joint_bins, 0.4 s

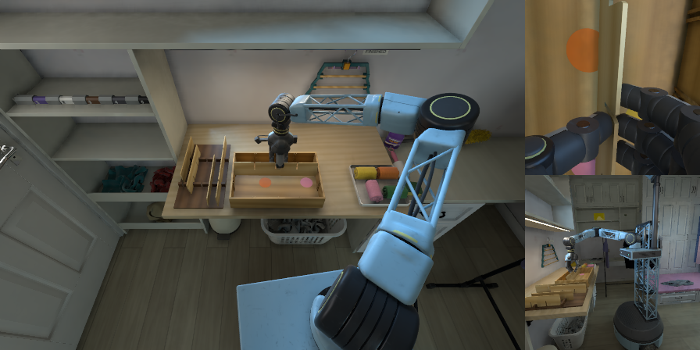R joints 47 76 77 107 102 -75 -116, 692 23 97, -4 0 -100, 99 -14 -4, 0, tips 0 -11 175, 30 10 178, 0 10 178, -30 10 178. Torso joints 590. Base. Camera 14 192 885, 62 -9 -78, -14 -99 0

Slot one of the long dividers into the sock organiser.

127 133 125 128 122 130 130 0 128 129 127 128 128 128 128 128 128 128 128 128 128 128 128 128
